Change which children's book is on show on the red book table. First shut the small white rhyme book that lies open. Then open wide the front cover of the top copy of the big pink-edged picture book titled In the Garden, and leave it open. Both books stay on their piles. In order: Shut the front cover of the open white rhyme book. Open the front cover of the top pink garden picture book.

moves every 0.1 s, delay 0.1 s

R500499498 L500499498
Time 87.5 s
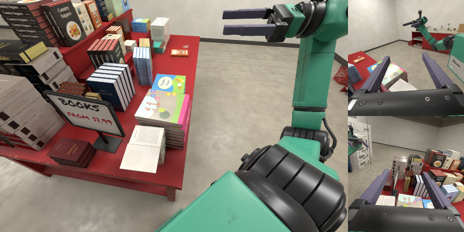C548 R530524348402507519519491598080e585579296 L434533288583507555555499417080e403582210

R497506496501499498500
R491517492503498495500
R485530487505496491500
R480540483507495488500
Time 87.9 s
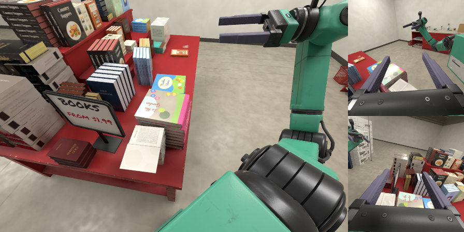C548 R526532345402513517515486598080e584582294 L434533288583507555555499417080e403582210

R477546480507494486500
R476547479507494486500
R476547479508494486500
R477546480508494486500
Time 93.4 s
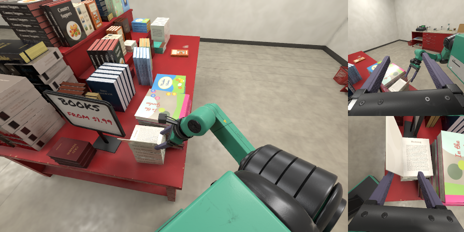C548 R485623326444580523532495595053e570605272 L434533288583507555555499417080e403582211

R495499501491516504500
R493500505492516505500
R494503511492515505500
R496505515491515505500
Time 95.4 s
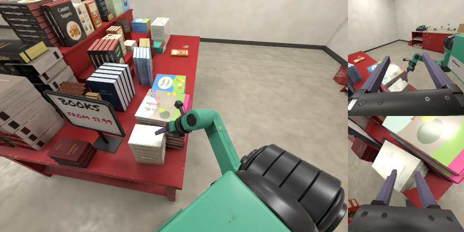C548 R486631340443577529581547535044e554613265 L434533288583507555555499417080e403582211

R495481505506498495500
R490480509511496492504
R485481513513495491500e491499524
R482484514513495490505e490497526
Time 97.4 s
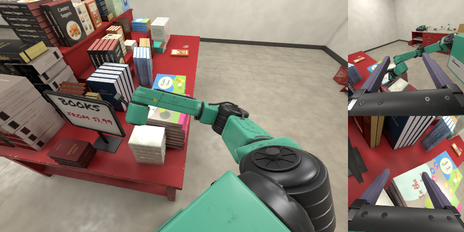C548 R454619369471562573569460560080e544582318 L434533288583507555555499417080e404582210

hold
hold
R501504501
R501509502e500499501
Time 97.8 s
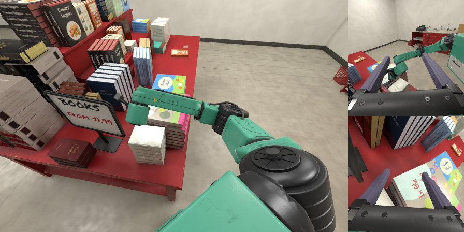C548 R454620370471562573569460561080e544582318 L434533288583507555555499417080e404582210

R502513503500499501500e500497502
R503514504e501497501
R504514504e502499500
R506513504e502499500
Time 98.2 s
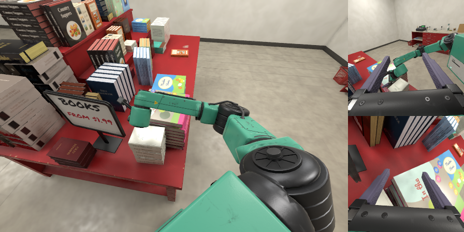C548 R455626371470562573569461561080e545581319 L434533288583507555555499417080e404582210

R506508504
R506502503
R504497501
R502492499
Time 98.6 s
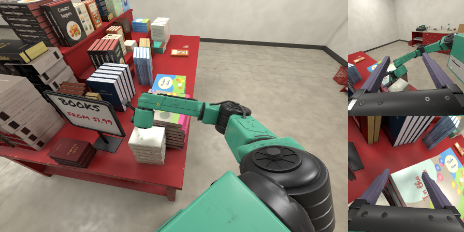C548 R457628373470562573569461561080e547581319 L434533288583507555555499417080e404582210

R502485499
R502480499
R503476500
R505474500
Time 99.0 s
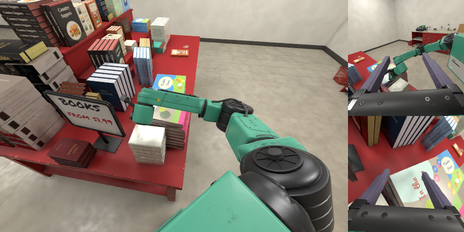C548 R457621373470562573568461561080e548578320 L434533288583507555555499417080e404582210

R506475500500501500500
R506478500500502500500
R505486500
hold
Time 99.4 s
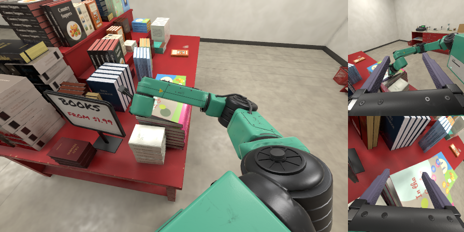C548 R458612372471562573569461561080e549576321 L434533288583507555555499417080e404582210

hold
hold
R505491500500502500500
R510480499500504501500
R517470497499508501500
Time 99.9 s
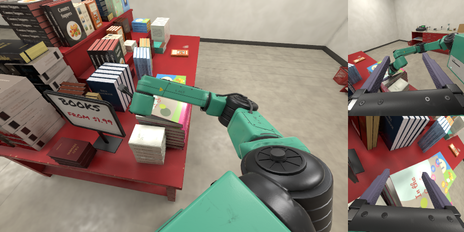C548 R460609372472562573570462560080e550574321 L434533288583507555555499417080e404582210

R523465495498512502500
R529464494497516503500
R533467493496518504500
R534473493496518506500
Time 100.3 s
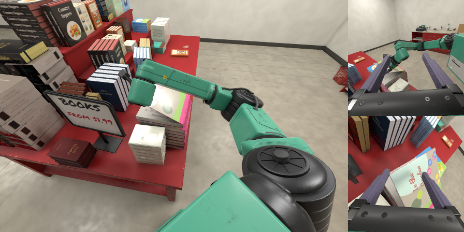C548 R469595370483564575582467547080e551570323 L434533288583507555555499417080e404582210

R535478492496518507500e510486502
R537482492496518507500e514484501
R539485491495517507500e516487498
R540488490495517508500e520486496
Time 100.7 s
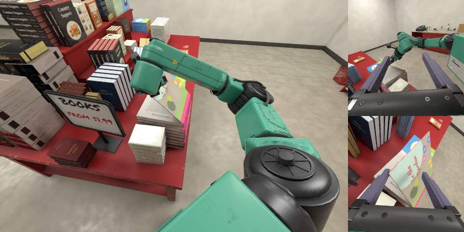C548 R483585366495567574594478526080e558564323 L434533288583507555555499417080e404582210

R542492490495517508500e524485494
R545494489495517508500
R547496487495518508500
R545500485495518509500
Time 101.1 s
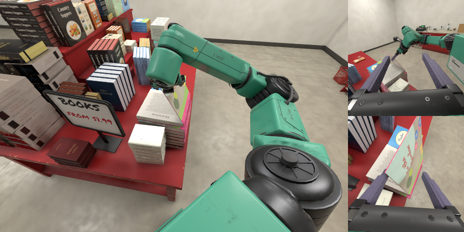C548 R501581361503572569600492504080e570557318 L434533288583507555555499417080e403582211

R540504484495517509500
R532508487495517508500 L501500499
R527511490496517508500
R528516494498518508500
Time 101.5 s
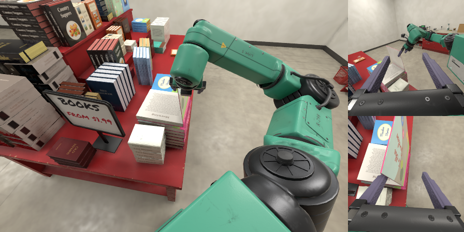C548 R516584356510577563598504479080e581553310 L434533288583507555555499417080e403582211

R534521495499518507500
R539525494499517507500
R542526493501517508500
R538525493502517509500
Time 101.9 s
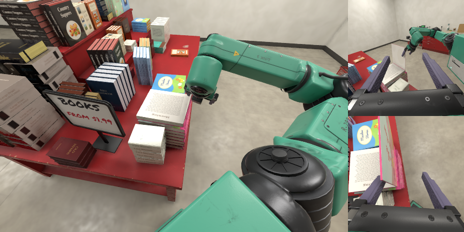C548 R531594354517579558588515455080e592543296 L434533288583507555555499417080e403582210

R531524493502516509500
R525524495502516508500
R522524496503516508500
R521527496503516509500
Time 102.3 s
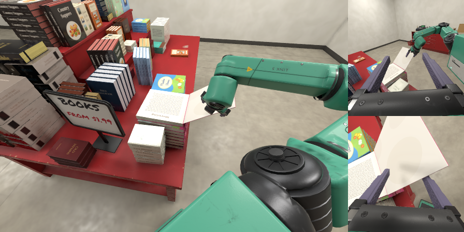C548 R545606352521579557569529434080e594537288 L434533289583507555555499417080e403582211

R520529496503516509500
R519532496504516508500
R517535496504516508500
R511535495503513507500
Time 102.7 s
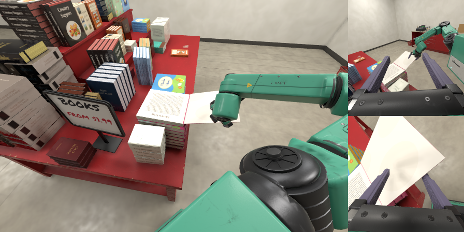C548 R552619351524579556549540423080e594537289 L434533289583507555555499417080e403582211

R505531495502509505500
R500523495501506503500
R498515495501503502500
R498507496
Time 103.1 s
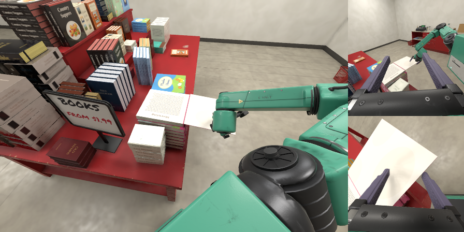C548 R554631349525580555536545418080e593541293 L434533289583507555555499417080e403582211

hold
hold
hold
R499498493
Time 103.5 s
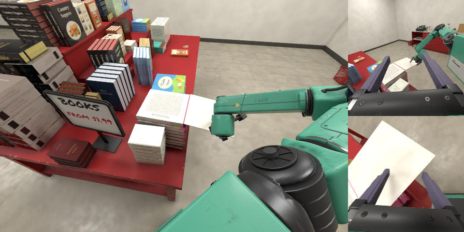C548 R553632349525580555536545418080e593542294 L434533288583507555555499417080e403582211

R497496485499500499500
R497489478496501497500
R496482474492502496500
R496478474488503494500
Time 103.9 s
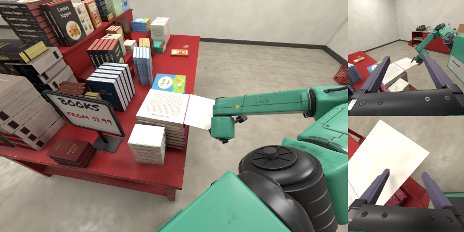C548 R552629342528581552536541416080e593540292 L434533289583507555555499417080e403582211

R498475475486503492500
R498473478485503491500
R499472480485503492500
R499475484487503493500
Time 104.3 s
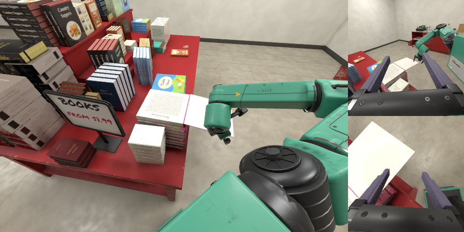C548 R551618332539586533536519409080e593542294 L434533289583507555555499417080e403582211

R500480487490503494500
R500488492
hold
hold
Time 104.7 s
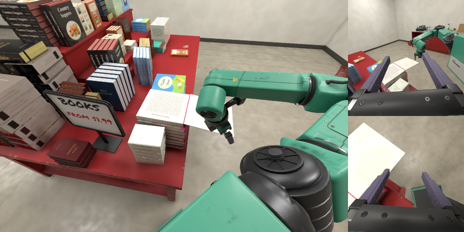C548 R551611328545587522534506406080e592544296 L434533288583507555555499417080e403582211

hold
R501500499
hold
hold
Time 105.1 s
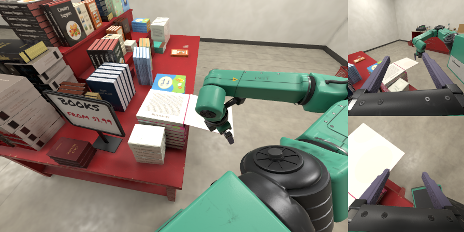C548 R551611328545586522534506406080e592544296 L434533289583507555555499417080e403582211

hold
hold
hold
hold
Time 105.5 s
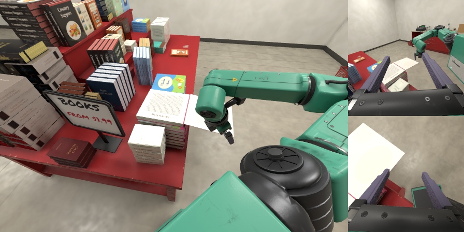C548 R551611328545586522534506406080e592544296 L434533289583507555555499417080e403582211

done
